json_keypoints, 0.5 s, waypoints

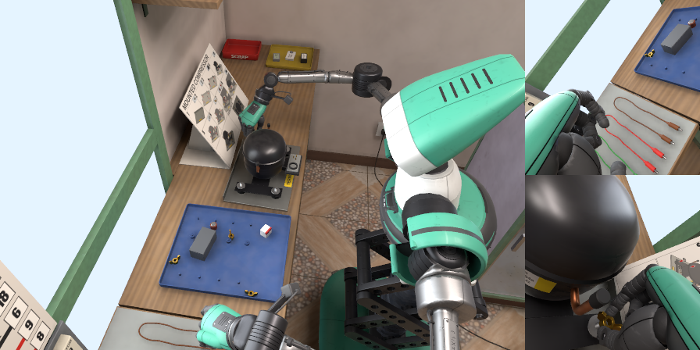R 555 -375 873, -1 0 -100, 59 81 -1, 5, tips 16 33 124, 16 60 125, 7 44 68, -10 41 60, -21 41 54. L 488 417 1037, 2 0 -100, -87 49 -2, 27, tips 16 -18 106, 17 -76 107, 6 -43 74, -10 -40 66, -21 -39 59. Base. Camera 374 719 1848, 9 -68 -73, -99 -14 0
{"right": {"points": [556.0, -374.8, 992.9, 547.4, -384.8, 873.0, 562.0, -364.8, 872.8], "thumb": [15.6, 32.6, 124.4], "index": [15.5, 60.4, 125.1], "middle": [6.7, 44.4, 67.8], "ring": [-10.0, 41.4, 60.1], "little": [-21.2, 40.5, 54.3]}, "left": {"points": [485.8, 417.3, 1157.4, 467.2, 428.3, 1037.1, 508.0, 405.5, 1037.8], "thumb": [16.5, -17.9, 106.5], "index": [16.6, -75.8, 107.4], "middle": [6.2, -43.3, 74.0], "ring": [-10.0, -40.3, 65.7], "little": [-21.2, -38.5, 59.5]}, "base": [0.0, 0.0, 0.000]}

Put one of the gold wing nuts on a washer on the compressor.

{"right": {"points": [556.8, -373.8, 987.2, 549.6, -381.8, 867.3, 561.4, -365.6, 867.2], "thumb": [16.2, 37.3, 123.1], "index": [16.2, 55.1, 124.2], "ring": [-10.1, 41.3, 60.0], "little": [-20.7, 40.6, 54.4]}, "left": {"points": [486.0, 417.4, 1157.4, 467.4, 428.4, 1037.0, 508.2, 405.6, 1037.7], "thumb": [16.1, -17.4, 106.9], "index": [16.7, -75.0, 107.3], "middle": [6.2, -43.2, 73.5], "ring": [-10.1, -40.3, 65.3], "little": [-20.5, -38.7, 58.8]}, "base": [0.0, -0.1, 0.000]}
